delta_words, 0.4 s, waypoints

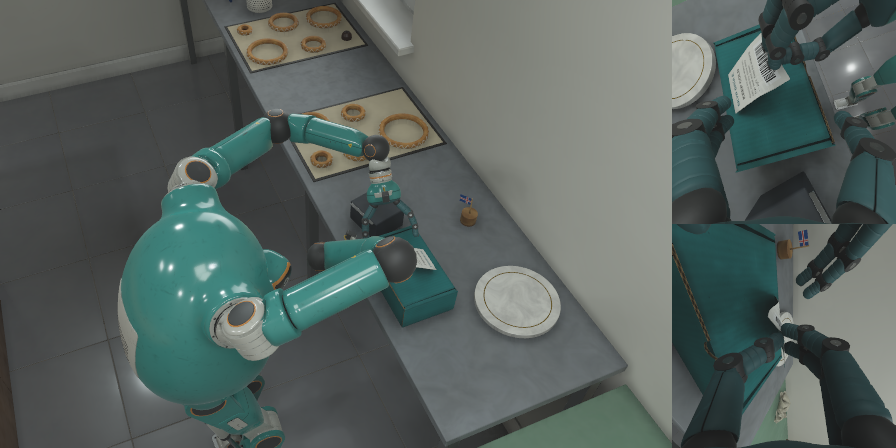R 181 1401 1127, 84 40 36, 36 -92 17, 0, tips 0 -8 145, 12 5 147, -12 6 146. L 167 1406 1202, 19 78 -59, -98 18 -8, 115, tips 0 66 146, 12 -66 147, -12 -66 147. Base. Camera 1548, 1 75 66, 100 -1 0

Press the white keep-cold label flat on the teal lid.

R left 6 down 25 near 2 tipnear 2 tipleft 6 open 1t500504498i500495498m500497499 L right 10 down 21 near 29 tipaway 0 open 1t500500500i500500500m500500501 B500500500
